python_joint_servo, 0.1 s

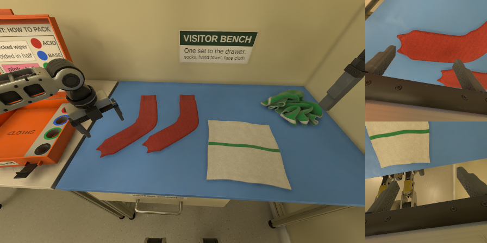R joints -6 117 19 117 120 -88 33, 335 -342 1109, 0 0 -100, 0 -100 0, 110. L joints 74 59 -81 103 78 -82 81, 454 276 904, 9 -2 -100, 60 -80 7, 110. Torso joints 423. Base. Head 0 48. Camera 119 0 1294, 67 0 -74, 0 -100 0
right.servo_j([-0.100, 2.046, 0.339, 2.044, 2.091, -1.541, 0.570])
right.gripper.move(0.110)
left.servo_j([1.284, 1.025, -1.418, 1.804, 1.353, -1.438, 1.422])
left.gripper.move(0.110)
torso.move(0.423)
base.move(0.000, 0.000, 0.000)
head.move(0.000, 0.837)

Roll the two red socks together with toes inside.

left.servo_j([1.271, 1.035, -1.408, 1.793, 1.391, -1.496, 1.434])
